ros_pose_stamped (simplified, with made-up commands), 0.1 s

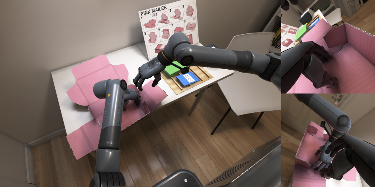R 536 -7 960, 7 6 -100, 22 97 8, 45, tips 17 16 124, 26 78 125, 6 78 124, -13 40 67. L 569 68 800, 1 1 -100, -6 100 1, 56, tips 17 -10 123, 27 -83 125, 6 -83 125, -16 -83 121. Base. Camera 167 225 1501, 52 -28 -81, -48 -88 0
right_pose: {position: {x: 0.5360, y: -0.0067, z: 0.9595}, orientation: {x: 0.109, y: 0.993, z: 0.034, w: 0.032}}
right_gripper: {position: 0.0453}
right_thumb: {thumb_x: 0.0167, thumb_y: 0.0160, thumb_z: 0.1237}
right_index: {index_x: 0.0263, index_y: 0.0777, index_z: 0.1249}
right_middle: {middle_x: 0.0056, middle_y: 0.0779, middle_z: 0.1242}
right_ring: {ring_x: -0.0131, ring_y: 0.0398, ring_z: 0.0667}
left_pose: {position: {x: 0.5688, y: 0.0680, z: 0.7998}, orientation: {x: -0.029, y: 1.000, z: 0.007, w: 0.004}}
left_gripper: {position: 0.0563}
left_thumb: {thumb_x: 0.0169, thumb_y: -0.0102, thumb_z: 0.1231}
left_index: {index_x: 0.0268, index_y: -0.0828, index_z: 0.1251}
left_middle: {middle_x: 0.0056, middle_y: -0.0832, middle_z: 0.1247}
left_ring: {ring_x: -0.0158, ring_y: -0.0833, ring_z: 0.1212}
base: {forward: 0.0000, left: 0.0000, turn_left: 0.000}

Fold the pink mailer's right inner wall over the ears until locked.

right_pose: {position: {x: 0.5360, y: -0.0069, z: 0.9597}, orientation: {x: 0.109, y: 0.993, z: 0.034, w: 0.032}}
right_index: {index_x: 0.0263, index_y: 0.0781, index_z: 0.1247}
right_middle: {middle_x: 0.0056, middle_y: 0.0771, middle_z: 0.1242}
right_ring: {ring_x: -0.0132, ring_y: 0.0397, ring_z: 0.0667}
left_pose: {position: {x: 0.5665, y: 0.0743, z: 0.8012}, orientation: {x: -0.053, y: 0.999, z: 0.004, w: 0.003}}
left_gripper: {position: 0.0437}
left_thumb: {thumb_x: 0.0169, thumb_y: -0.0192, thumb_z: 0.1241}
left_index: {index_x: 0.0263, index_y: -0.0753, index_z: 0.1251}
left_middle: {middle_x: 0.0056, middle_y: -0.0747, middle_z: 0.1247}
left_ring: {ring_x: -0.0153, ring_y: -0.0753, ring_z: 0.1212}
